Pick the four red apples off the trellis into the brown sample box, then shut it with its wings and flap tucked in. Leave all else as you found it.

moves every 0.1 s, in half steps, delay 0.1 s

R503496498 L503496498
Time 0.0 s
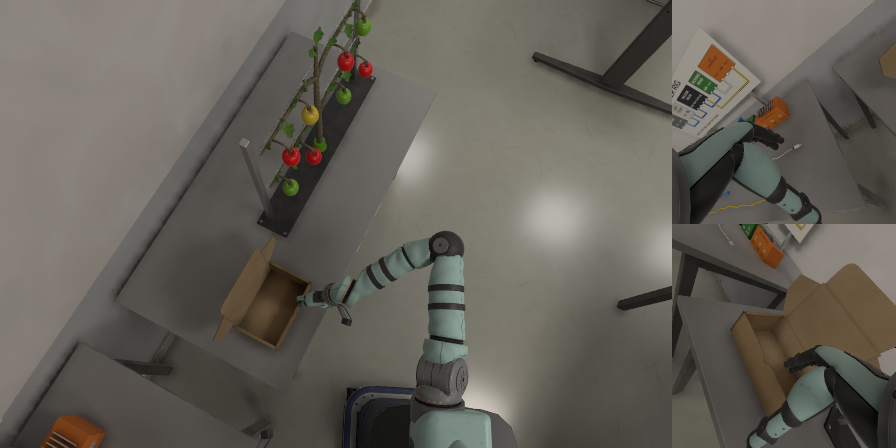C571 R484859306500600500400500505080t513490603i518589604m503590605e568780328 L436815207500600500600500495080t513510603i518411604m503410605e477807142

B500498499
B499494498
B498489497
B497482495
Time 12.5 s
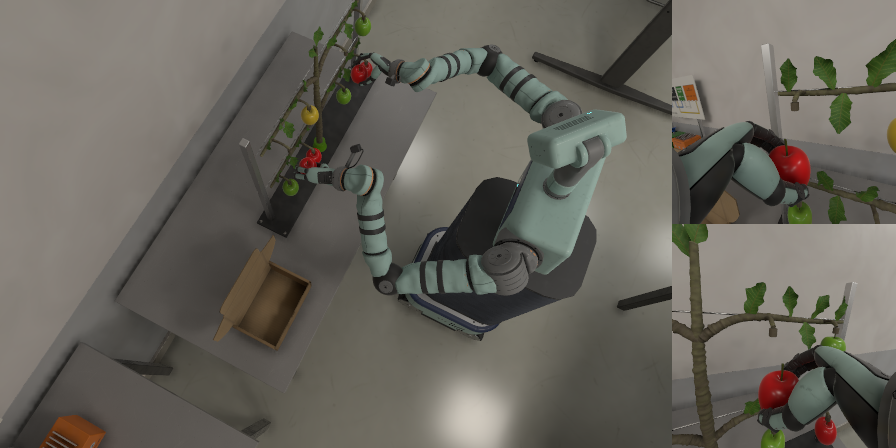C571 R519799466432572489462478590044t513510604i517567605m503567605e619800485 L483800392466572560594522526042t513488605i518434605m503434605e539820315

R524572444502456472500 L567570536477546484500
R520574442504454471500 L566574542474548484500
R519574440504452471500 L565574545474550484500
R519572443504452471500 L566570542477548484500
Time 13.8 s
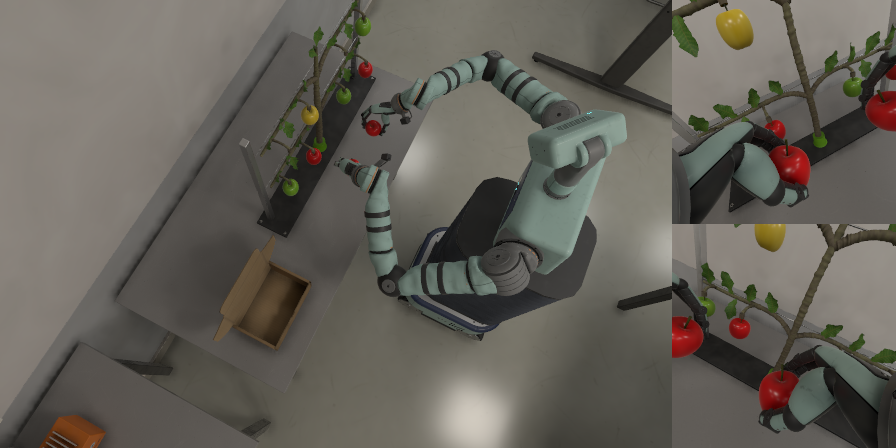C571 R529830442481591464412500548044t512510604i517567605m503567605e621805485 L512830408517591537591500459042t512488605i518434605m504434605e541824317

R502510499e498508501 L502510499e493502497
R502526499e495526503 L502526499499500498500e485512493
R500542500e492546506 L500540500e483528493
R498550501499500498500e492554506 L498550501e483538493
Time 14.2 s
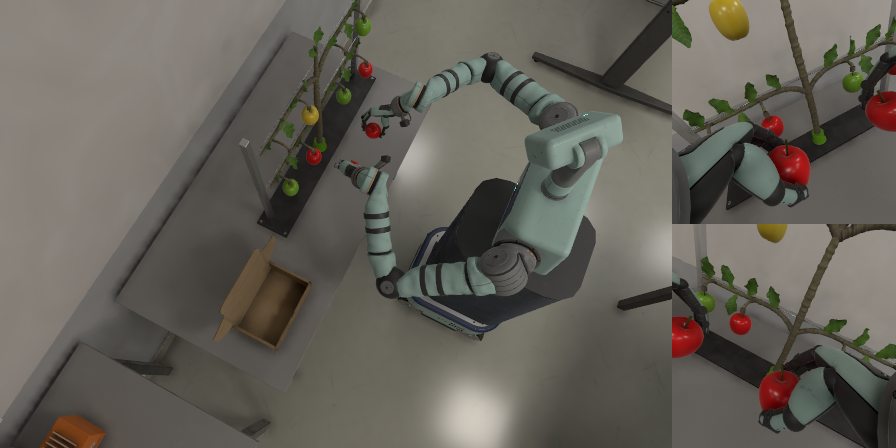C571 R529835442481591464412500548044t512510604i517567605m503567605e621808485 L512835408517591537591499459042t512488605i518434605m504434605e540825316

R500548500t502519497e490552507 L500548500e483538493
R503538498e491548509 L503538498e481534494
R505534497e490546510 L505534497e479534495
R503532498e488544511 L503532498e478532496
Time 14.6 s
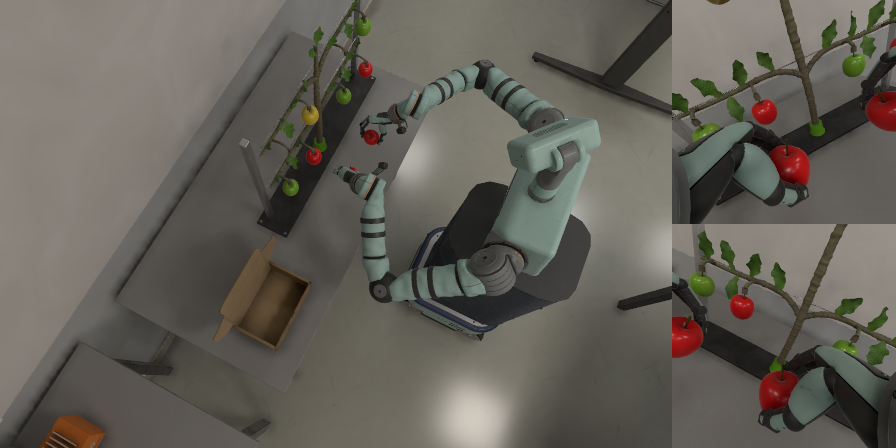C571 R529846442481591464412501548044t513510604i517567605m503567605e619820487 L511846408517591537591499459042t512488605i518434605m504434605e536834314

R502524499e486540512 L502526499e475524496
R502510499501500502500e488526511 L502510499501500502500e475510496
R503496498 L503494498e486496498
Le497494500
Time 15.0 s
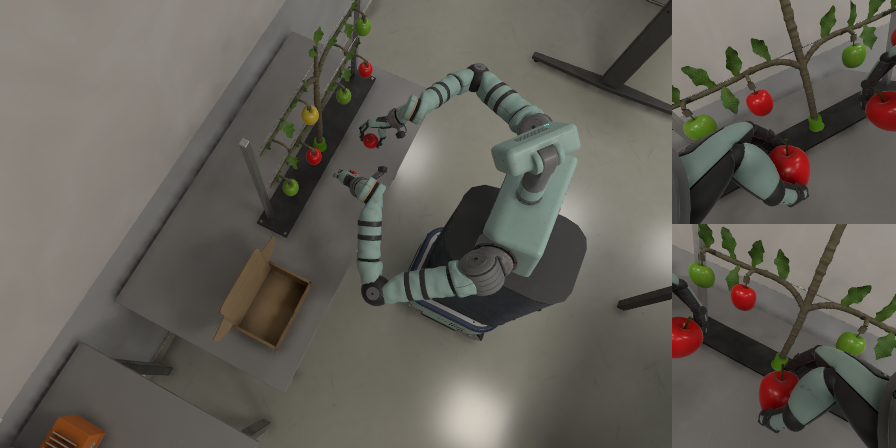C571 R528851442481591464412500548044t513510604i517567605m503567605e617828490 L511851408517591537591500459042t512488605i518434605m504434605e530838312

hold
R503500498 L504500499
hold
B500502500
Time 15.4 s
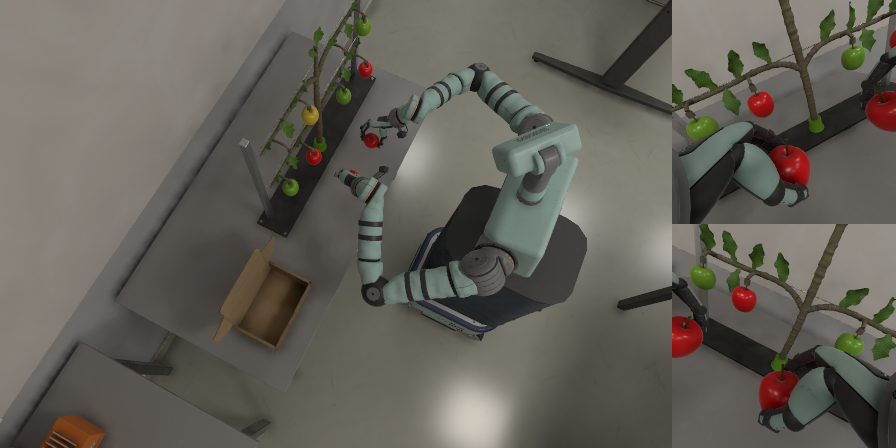C571 R529850442480591464412500548044t513510604i517567605m503567605e617827490 L512850408517591537591500459042t512488605i518434605m504434605e530838312

B500507500
B500514500
B500523500
B501531501
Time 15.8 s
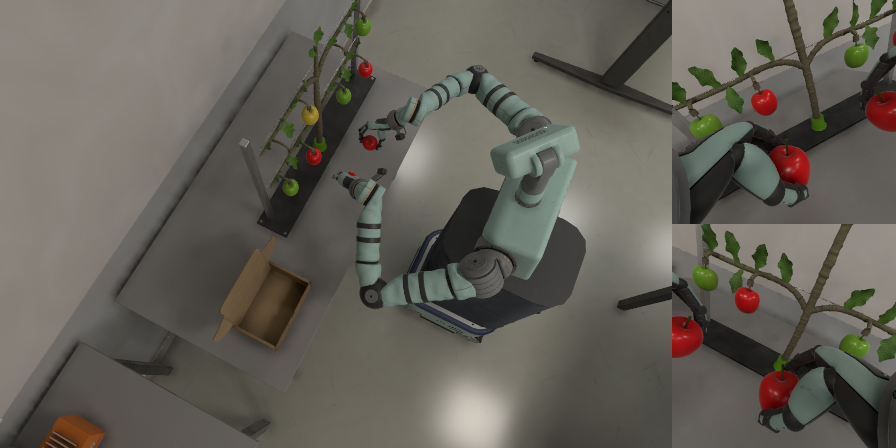C571 R526851437480591464412500548044t513510604i517567605m503567605e614827484 L509850403516592537591500459042t512488605i518434605m504434605e528838306

B501537501
B500543501
B500550501
B501555501
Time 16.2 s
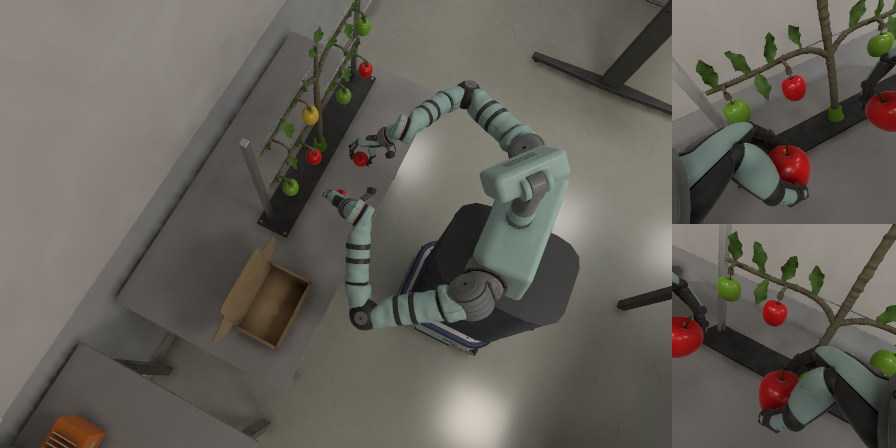C571 R518851422481591464412500548044t513510604i517567605m503567605e608827473 L501851388517591537591500459042t512488605i518434605m504434605e522838295

B501559501
B501563501
B501566501
B501568501
